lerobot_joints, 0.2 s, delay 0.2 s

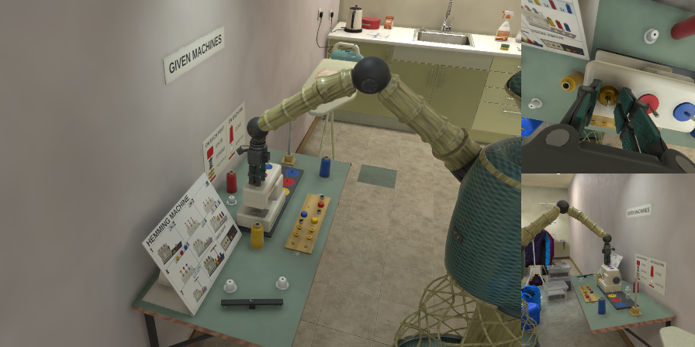R joints 132 2 -25 86 23 -51 -7, 813 -466 990, 1 0 -100, -46 -89 -1, 34. Torso joints 627. Base. Camera 921 979 1933, -7 -84 -54, -100 7 2
{"j1.pos": 132.2, "j2.pos": 2.4, "j3.pos": -25.5, "j4.pos": 85.9, "j5.pos": 22.7, "j6.pos": -50.7, "j7.pos": -6.8, "grip.pos": 30, "t1.pos": 627.0, "forward.pos": 0.0, "left.pos": 0.0, "turn_left.pos": 0.0}

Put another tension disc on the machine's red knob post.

{"j1.pos": 134.3, "j2.pos": 1.6, "j3.pos": -26.0, "j4.pos": 86.4, "j5.pos": 22.3, "j6.pos": -52.6, "j7.pos": -5.8, "grip.pos": 30, "t1.pos": 627.0, "forward.pos": 0.0, "left.pos": 0.0, "turn_left.pos": 0.0}
